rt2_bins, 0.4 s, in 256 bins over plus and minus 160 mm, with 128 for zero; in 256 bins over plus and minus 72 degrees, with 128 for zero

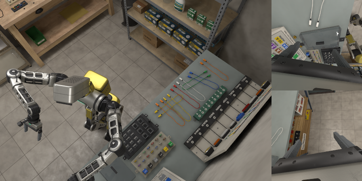R 451 -170 1110, 62 0 -79, 0 -100 0, 110. L 471 350 1061, -26 23 -94, -65 -76 0, 110. Base. Camera 380 668 2469, -36 -26 -89, -50 86 -5

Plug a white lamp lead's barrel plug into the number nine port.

0 128 128 128 128 128 128 0 128 128 116 131 132 128 93 128 128 128
